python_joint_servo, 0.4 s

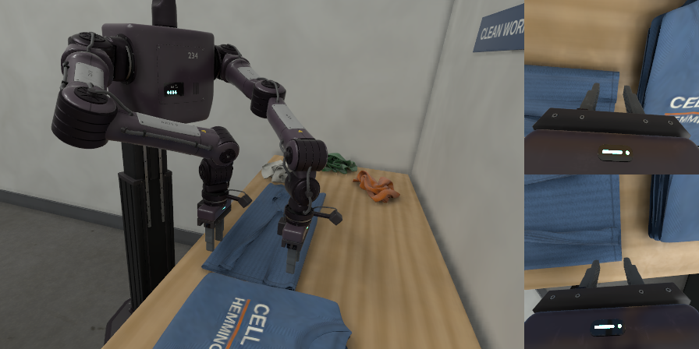R joints 72 29 -101 104 -74 -20 140, 380 -84 882, 0 0 -100, 39 -92 0, 44. L joints 74 -13 -98 20 -74 -1 147, 587 -5 883, 0 0 -100, 38 -92 0, 44. Torso joints 831. Base. Camera 945 -587 1372, -59 72 -36, 75 65 7
right.servo_j([1.258, 0.513, -1.768, 1.811, -1.287, -0.353, 2.447])
right.gripper.move(0.044)
left.servo_j([1.291, -0.232, -1.714, 0.352, -1.283, -0.026, 2.565])
left.gripper.move(0.044)
torso.move(0.831)
base.move(0.000, 0.000, 0.000)

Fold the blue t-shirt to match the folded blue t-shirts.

right.servo_j([1.270, 0.517, -1.764, 1.824, -1.298, -0.344, 2.458])
left.servo_j([1.300, -0.209, -1.690, 0.395, -1.298, -0.049, 2.578])
torso.move(0.799)
